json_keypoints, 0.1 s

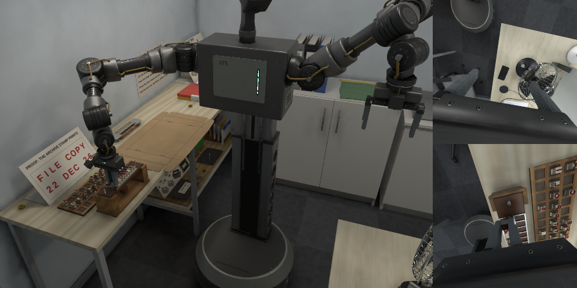R 484 -392 132, 0 0 -100, 4 -100 0, 15. L 354 525 501, 0 0 -100, 0 100 0, 110. Base. Camera 1315 448 976, -77 -36 -52, -41 91 -2
{"right": {"points": [483.8, -391.5, 252.2, 483.0, -374.1, 132.2, 484.6, -409.0, 132.2]}, "left": {"points": [354.2, 525.4, 621.0, 354.1, 590.3, 501.0, 354.1, 460.3, 501.1]}, "base": [0.0, 0.0, 0.000]}

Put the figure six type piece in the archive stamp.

{"right": {"points": [481.8, -392.2, 246.0, 481.1, -378.2, 126.0, 482.4, -406.1, 126.0]}, "left": {"points": [354.0, 524.8, 621.3, 353.9, 589.8, 501.3, 353.9, 459.8, 501.3]}, "base": [0.1, 0.0, 0.000]}
